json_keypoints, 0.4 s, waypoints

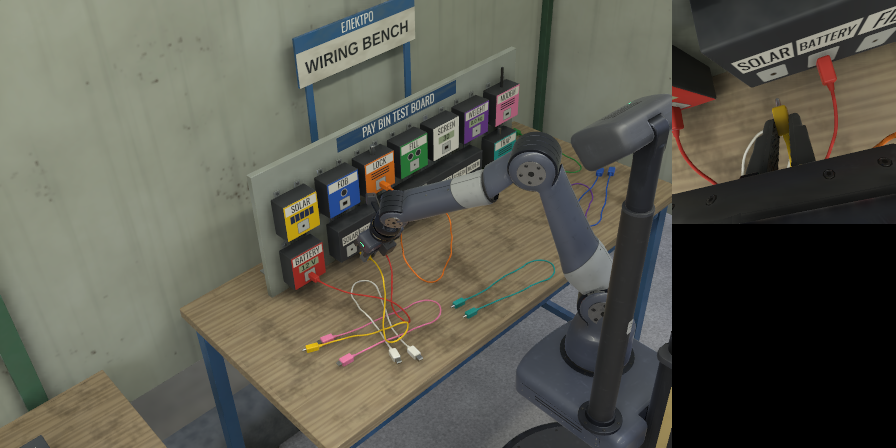R 569 252 76, 50 1 -87, 2 -100 0, 14. Base. Camera -602 1150 1242, 67 -46 -58, -62 -78 -8
{"arm": {"points": [509.6, 251.2, 179.7, 569.2, 269.0, 75.7, 569.8, 235.3, 75.7]}, "base": [0.0, 0.0, 0.000]}

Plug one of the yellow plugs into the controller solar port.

{"arm": {"points": [527.4, 250.8, 168.2, 587.4, 260.7, 64.3, 587.7, 240.7, 64.5]}}
